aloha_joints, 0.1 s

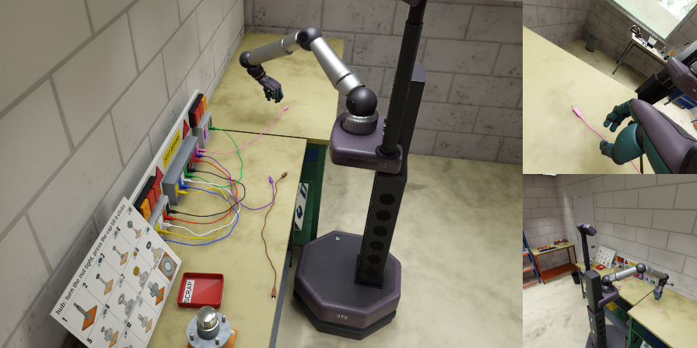R joints 41 66 24 57 141 -96 -12, 479 -343 955, 0 -11 -99, -100 3 0, 22, tips 14 28 124, 24 66 125, 6 65 125, -10 40 66, -22 39 60. Torso joints 769. Base. Camera 54 1603 2070, 19 -76 -62, -97 -24 0
[0.720, 1.147, 0.412, 0.998, 2.453, -1.670, -0.202, 0.23, 0.014, 0.028, 0.124, 0.024, 0.066, 0.125, 0.006, 0.065, 0.125, -0.010, 0.040, 0.066, -0.022, 0.039, 0.060, 0.769, 0.000, 0.000, 0.000]

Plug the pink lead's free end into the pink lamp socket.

[0.821, 1.234, 0.369, 0.864, 2.560, -1.721, -0.109, 0.23, 0.014, 0.027, 0.124, 0.024, 0.066, 0.125, 0.006, 0.065, 0.125, -0.010, 0.040, 0.066, -0.021, 0.039, 0.060, 0.768, 0.000, 0.000, 0.000]
